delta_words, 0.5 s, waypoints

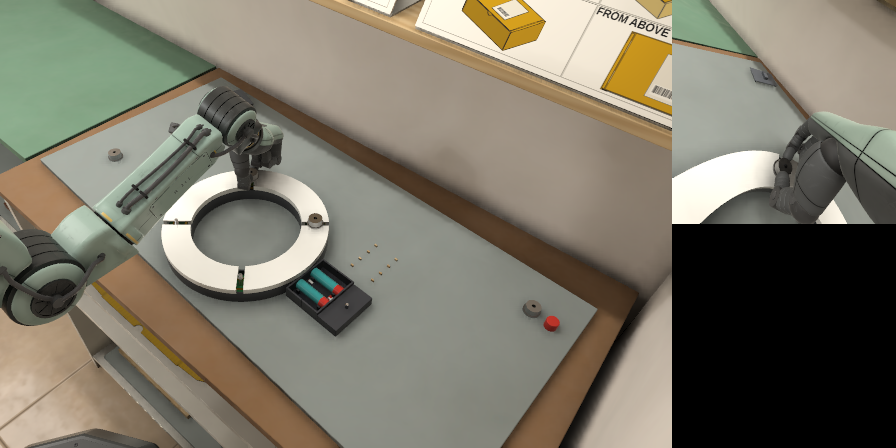R -128 702 798, -1 100 0, 26 0 96, 8, tips 22 36 129, 24 74 131, 8 52 77, -13 50 70. Base. Camera 1510, 4 72 69, 100 -5 0

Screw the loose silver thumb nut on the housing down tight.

R left 1 down 1 near 2 cw 38 close 8t501509496i502490495m500502499r500500498 B500500500
